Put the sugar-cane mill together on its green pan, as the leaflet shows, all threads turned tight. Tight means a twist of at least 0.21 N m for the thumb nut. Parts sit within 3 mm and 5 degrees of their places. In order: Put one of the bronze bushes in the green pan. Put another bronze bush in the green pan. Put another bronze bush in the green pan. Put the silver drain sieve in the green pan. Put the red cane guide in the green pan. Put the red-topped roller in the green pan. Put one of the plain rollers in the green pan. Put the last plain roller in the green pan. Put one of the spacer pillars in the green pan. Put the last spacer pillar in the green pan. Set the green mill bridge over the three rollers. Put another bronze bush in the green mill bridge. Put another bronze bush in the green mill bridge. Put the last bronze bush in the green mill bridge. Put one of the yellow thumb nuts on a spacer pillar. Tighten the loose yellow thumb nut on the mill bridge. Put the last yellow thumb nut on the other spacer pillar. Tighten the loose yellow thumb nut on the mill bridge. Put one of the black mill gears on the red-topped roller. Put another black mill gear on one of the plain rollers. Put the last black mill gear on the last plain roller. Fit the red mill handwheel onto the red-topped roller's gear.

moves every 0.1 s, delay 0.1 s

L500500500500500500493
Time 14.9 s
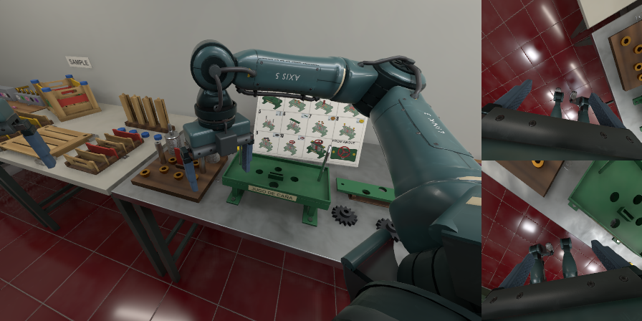C537 R491571324500600500587500549110e565527334 L394561316500600500587500549110e388518242 E470536

R500492500 L498499492
R501481501500500500488 L495497480500500500486
R511476506 L492494467
R525479514500501500482 L490492457500500500484
R536483520 L489492452
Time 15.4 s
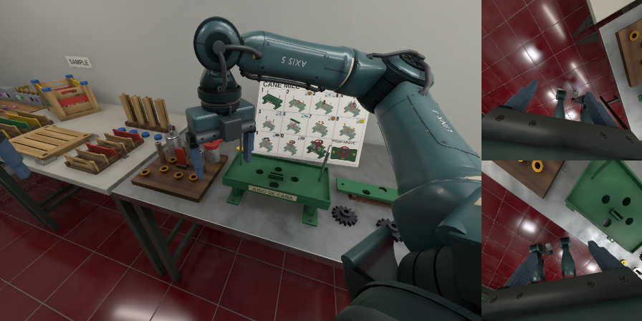C537 R497562327500600500587500549089e570525332 L391559303499600500587500549083e382518229 E470536

R541487523500501500480 L488492451500500500484
R542489524e535504487 L488492451e489503454
R542489525501501499481 L488492451499499499485e492504455
R542488524 L488492450
R542488524500501500489 L488492451499500499491
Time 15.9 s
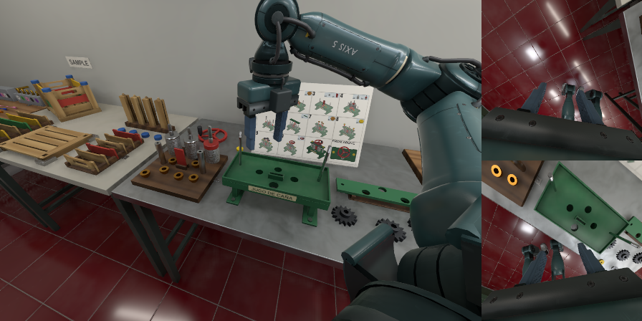C537 R517557339500600500588500547057e585527327 L385555279500600501587500550055e377520209 E470536

R536490521500501500500 L490493458
R527493516 L493495469
R517496510500501499500 L495497481
R509498505 L497498489
R504499503 L499499495
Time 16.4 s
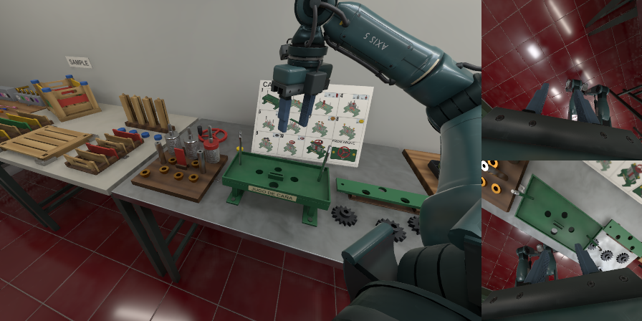C537 R532552348500600500589500546050e595531322 L381552261500600500587500550049e376526191 E470536

R501500501500500500497
R500500500500500500497 L500500500
hold
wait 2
B500500499
B502500494
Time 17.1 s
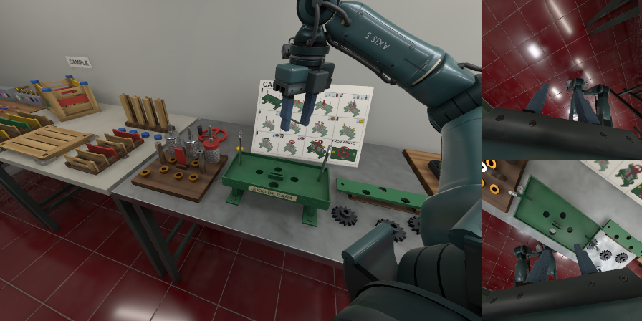C537 R533552348500600500589500546047e595531322 L381552261500600500587500550049e376526191 E470536

B504501484
B507501472
B510502462
B513502452
B515502444
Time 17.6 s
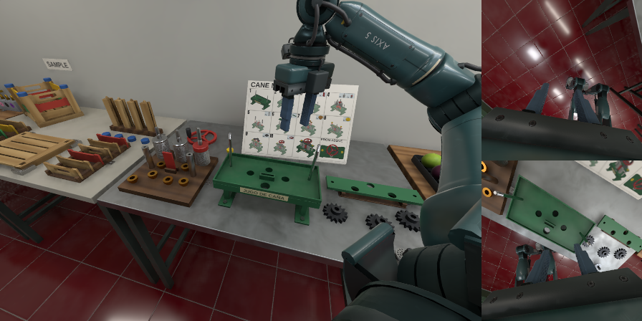C537 R532552348500600500589500546047e595531322 L381552261500600500587500550049e376526191 E470536

B516502437
B517502431
B519502426
B520502422
B521502421
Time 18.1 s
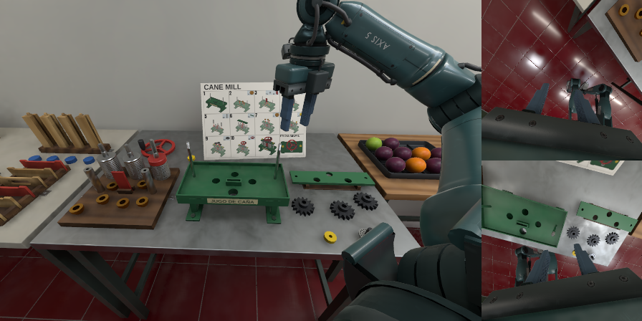C537 R533552348500600500589500546047e595531322 L381552261500600500587500550049e376526191 E470536

B520502421
B520502423
R500500500 B519502426
B518503432
B516502438
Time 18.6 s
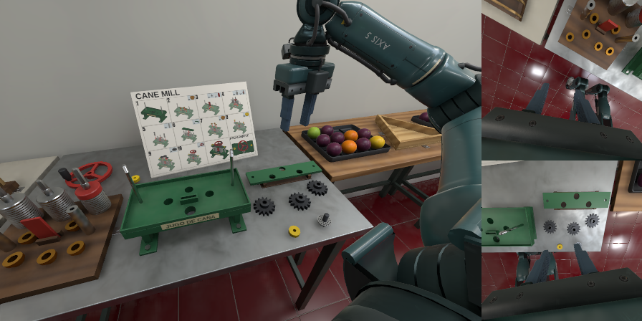C537 R532552348500600500589500546047e597531320 L381552261500600499587500550049e374526195 E470536

B514502445
B512502453
B509501463
B506501474
B504501485
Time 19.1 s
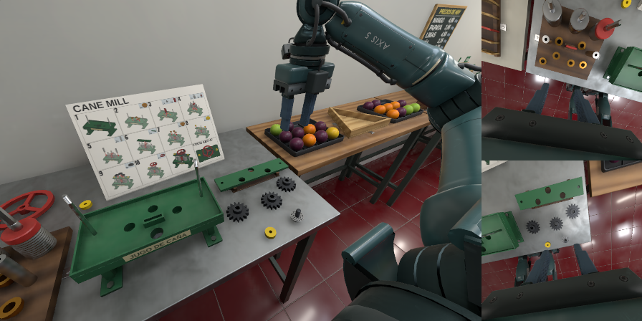C537 R532552348500600500589500546047e595531321 L381552261500600499587500550049e375526192 E470536

hold
hold
hold
hold
hold
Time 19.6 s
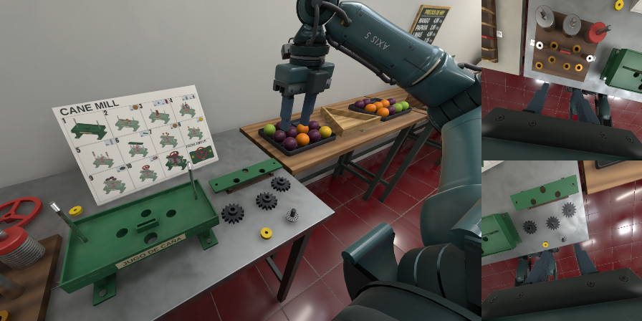C537 R532552348500600500589500546047e595531322 L381552261500600500587500550049e376526191 E470536

E504500
E524501
E554502
E583504
E597504
E591504
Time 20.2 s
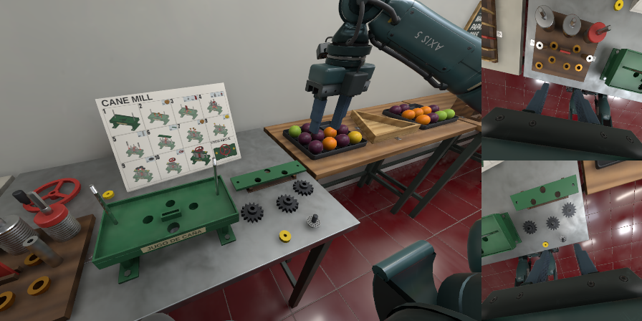C538 R554552341500600500596500529047e610531303 L389552282500600500594500533049e371526214 E481537

E565503
hold
hold
hold
hold
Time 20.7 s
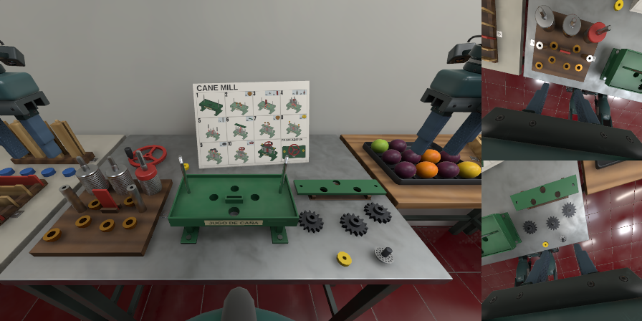C538 R588552318500600500600500496047e629530264 L413552316500600500600500501049e374525258 E500538

hold
hold
L497512501
L495524502
L492536503
L490542504
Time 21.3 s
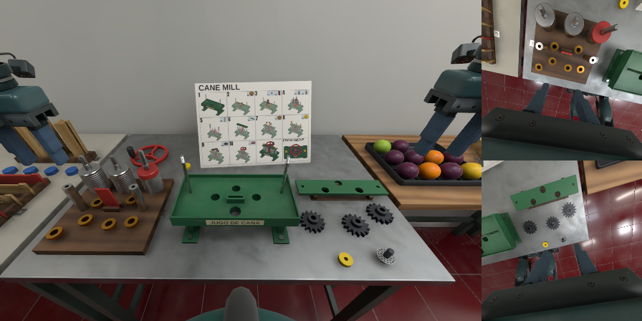C538 R588552317500600500600500496047e629530263 L412559317500600500600500500049e373528258 E500538

L489545504
L489546504
L490546504
L490545503
L490545503501501500500
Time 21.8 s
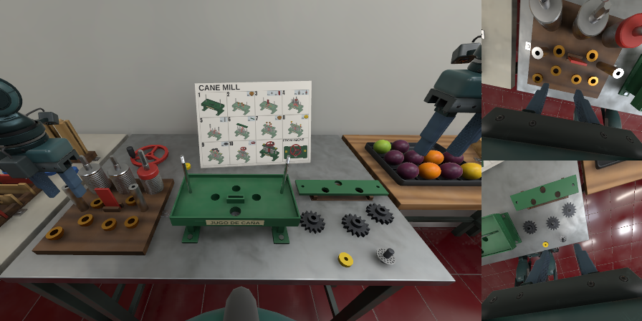C538 R588552317500600500600500496047e629530263 L406586320500600499600500500049e370537253 E500538

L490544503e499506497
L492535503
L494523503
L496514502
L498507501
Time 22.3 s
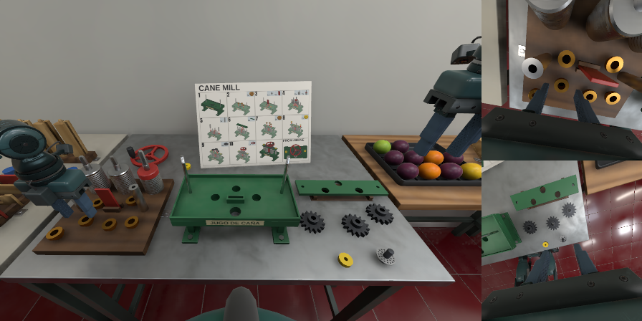C538 R588552317500600500600500496047e629530263 L402603321500600500600500499049e370540253 E500538

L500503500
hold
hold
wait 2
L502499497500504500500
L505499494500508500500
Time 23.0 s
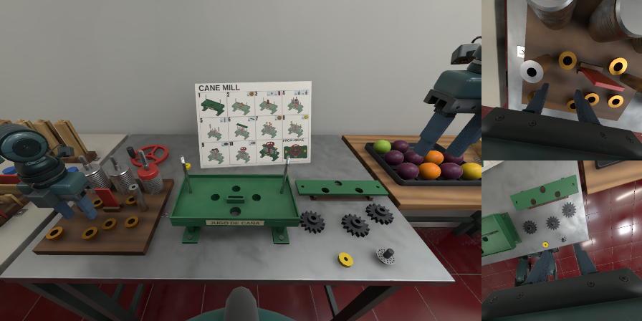C538 R588552317500600500600500496047e629530263 L402604321500600500600500499049e370540253 E500538

L508499492500512500500
L509499491500515500500
L510499490500516500500
L510499490500516500500
L510499490500516500500
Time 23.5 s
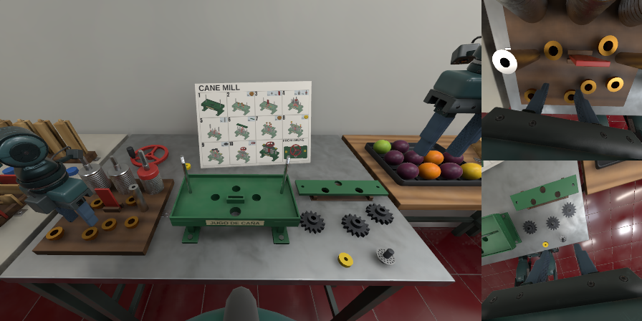C538 R588552317500600500600500496047e629530263 L406603317500600500597500476049e370541251 E500538

L510499490500515500500
L508500492500512500500
L505500495499508500500
L503500497499505500500
L502500498500503500500
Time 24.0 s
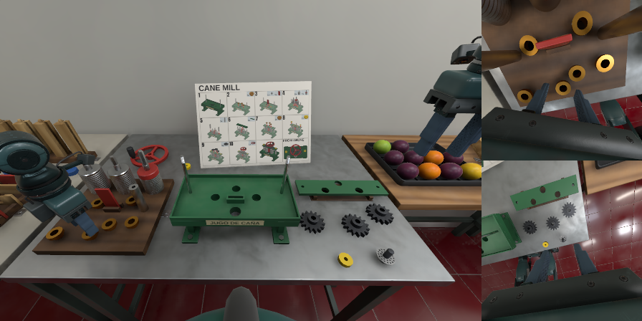C538 R588552317500600500600500496047e629530263 L410603312500600500589500454049e369541249 E500538

hold
hold
hold
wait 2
L500509500
L500516500
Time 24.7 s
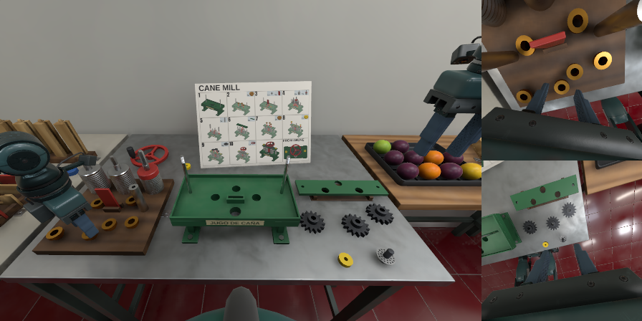C538 R588552317500600500600500496047e629530263 L411604312500600500587500451049e369542249 E500538

L500514500
L500507501
L500503500
hold
hold
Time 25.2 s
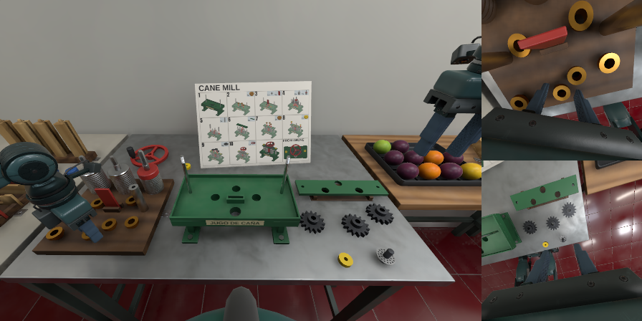C538 R588552317500600500600500496047e629530263 L411608312500600500587500451049e369542250 E500538

L500500500500500500460
L500500500500500500460
L500500500500500500460
L500499500500500500463
hold
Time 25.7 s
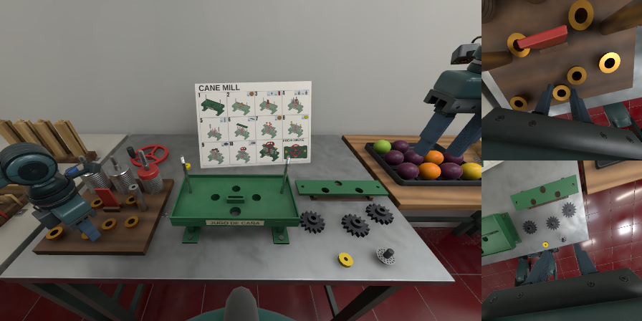C538 R588552317500600500600500496047e629530263 L411608312500600500587500451032e369542250 E500538

hold
L500500500
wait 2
L501487500
L505473501
L519466504500501500500e504488512
L534466506500503500500e509483526
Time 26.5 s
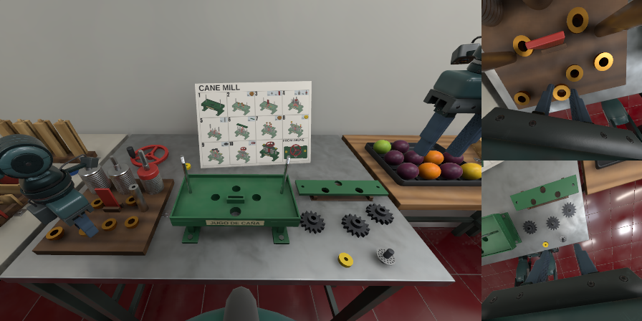C538 R588552317500600500600500496047e629530263 L412602312500600500587500451031e369542250 E500538

L542467507500504500500e512480531
L545469507500504500500
L546469508500504500500
L547469508500504499500
L546469508500504499500
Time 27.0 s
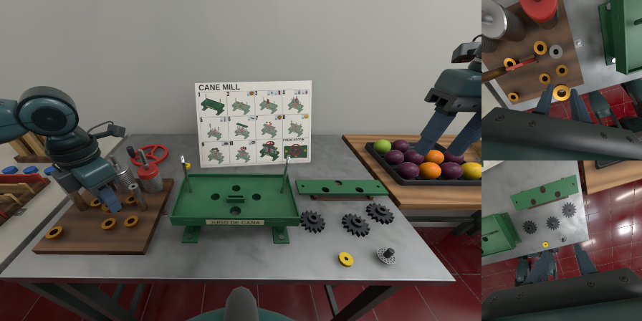C538 R588551317500600500600500496047e629530264 L436583316499600500584501445031e379528270 E500538

L546470508500504499500
L546470508500504500500e531476530
L546469508500504500500e534475527
L546470508500504500500e536477525
L546474507500504499500e538481523
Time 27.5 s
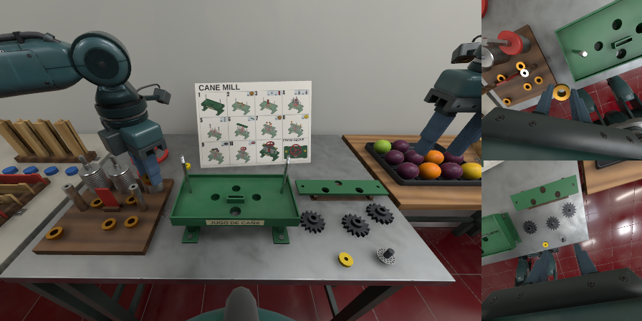C538 R588551317500600500600500496047e629530263 L459568320499600500580500440031e393518284 E500538

L548488508500504499500e539487523
L550503508500504499500e541494523
L549517508500504500500e541501523
L547525508501504500500e541507522
L547529508501504500500e541510520
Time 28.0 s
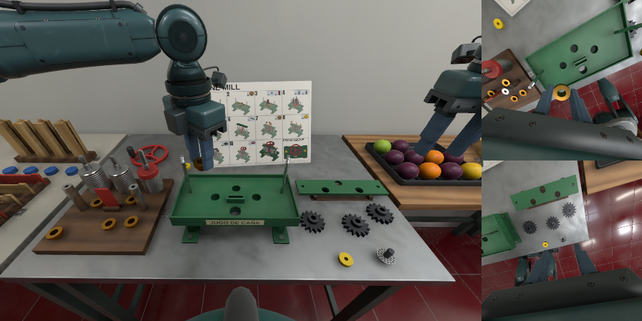C538 R588552317500600500600500496047e629530263 L488566324499600499574500433031e419513299 E500538

L547530508500504499500e542513518
L545531508500504499500e542515515
L540531507501504500500e539515511
L526528505
L511524503
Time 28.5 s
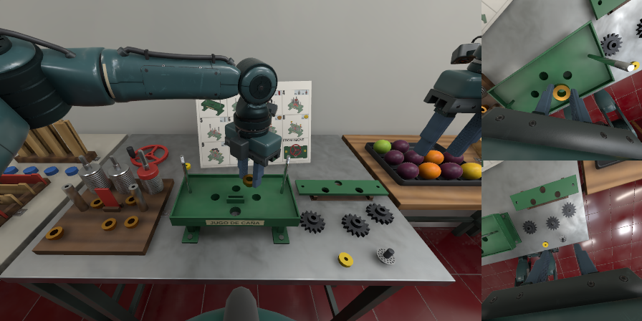C538 R588552317500600500600500496047e629530263 L511582328499600500569500428031e440521306 E500538

L501517501500500499500
L499509500
L499504500
hold
hold
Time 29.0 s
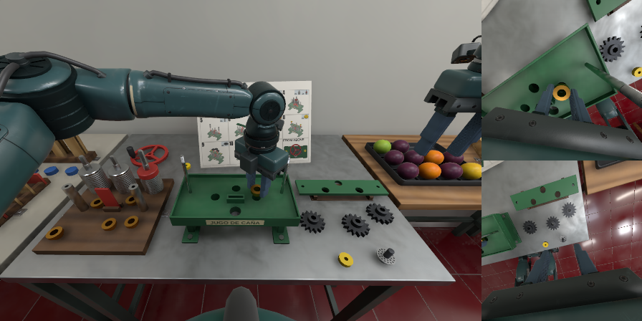C538 R588552317500600500600500496047e629530263 L512588328500600500569500428031e441524307 E500538

hold
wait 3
L500502500
L500505499
L500507499
L500507499
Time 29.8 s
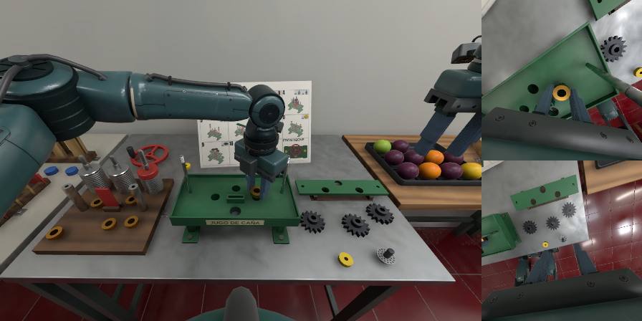C538 R588552317500600500600500496047e629530263 L512590328500600500569500428031e441524307 E500538

L500508499
L500508500
L500505500
L500502500
hold
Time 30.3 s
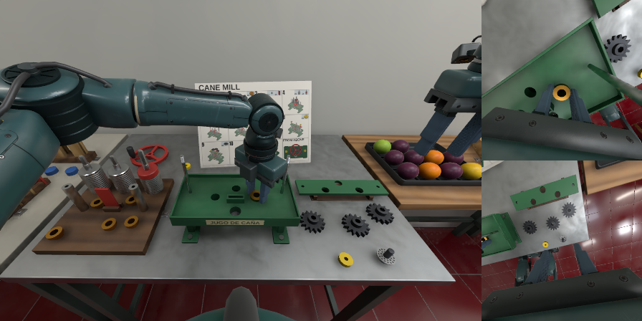C538 R588552317500600500600500496047e629530263 L512593328500600500569500428031e441526308 E500538

hold
L500501500500500500510
hold
hold
hold
hold
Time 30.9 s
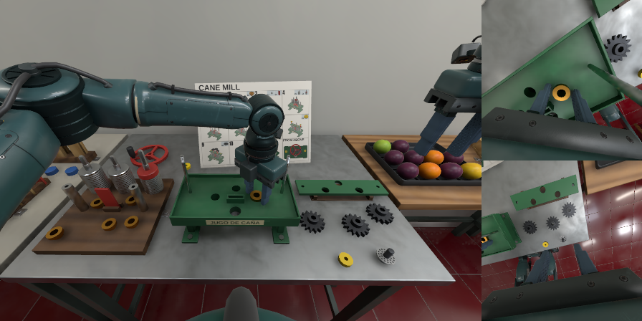C538 R588552317500600500600500496047e629530263 L512593328500600500569500428041e441526308 E500538

hold
L499495500
L499488500
L500479500
L498472500e498483495
L486467498500497500500
L473466496500495500500
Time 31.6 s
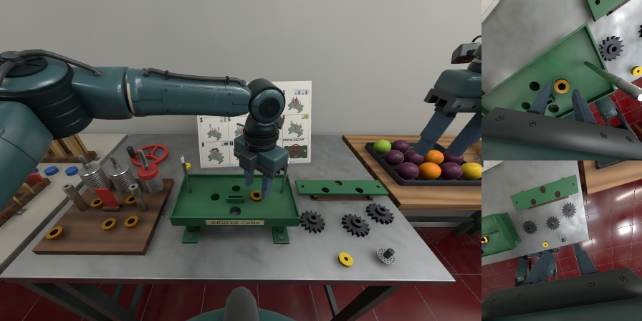C538 R588552317500600500600500496047e629530263 L511583328500600500570500428041e438520306 E500538

L464467496500493500500
L459469495500492500500
L457470494499492500500
L457471494499492500503e463487481
L456477494500492501500e464489479
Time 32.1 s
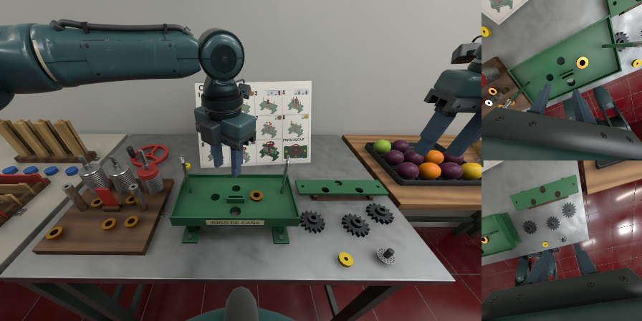C538 R588552317500600500600500496047e629530263 L490566325501600500579499439041e417512298 E500538

L453485494500492501500e462497479
L451497494499491500500e460505478
L451507494499491500500e460510477
L452516494500491501500e462514477
L454522494500491501500e464517476
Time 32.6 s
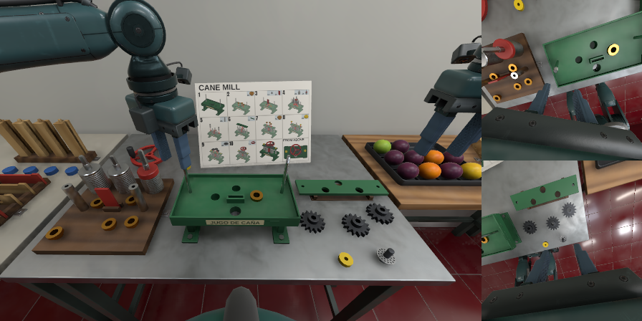C538 R588552317500600500600500496047e629530263 L464563322501600500588500452044e396515285 E500538

L454525494500492501500e466519474
L454525494500492500500e469520472
L454524494500491500500
L454524494499491501503
L454524494499492501500
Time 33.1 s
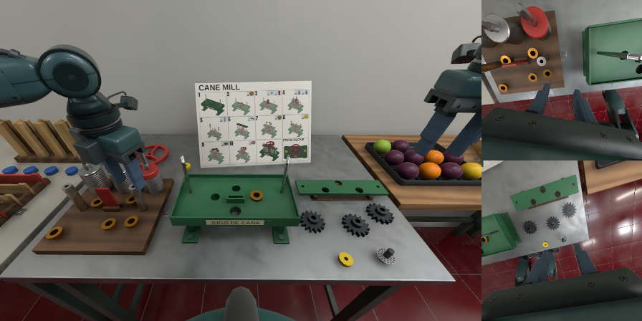C538 R588552317500600500600500496047e629530263 L442574319501600500594500466044e382524273 E500538

L454524494500492500500
L454524493500491500500
L454524494500491501500
L454524494500492501500
L454524494500492500500
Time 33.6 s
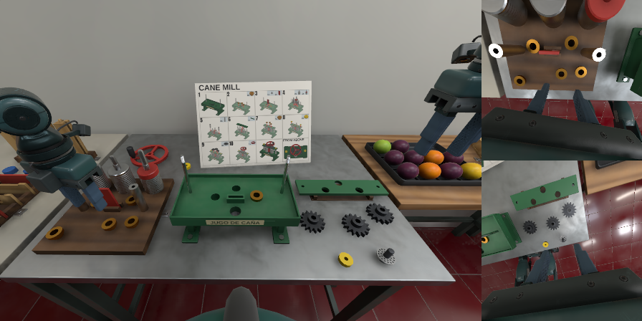C538 R588551317500600500600500496047e629530263 L417588316500600500598500481047e371536255 E500538

L454524494500491500500
L455523494500491501500
L465518495500494501500
L476512497500496501500
L485507499500497500500
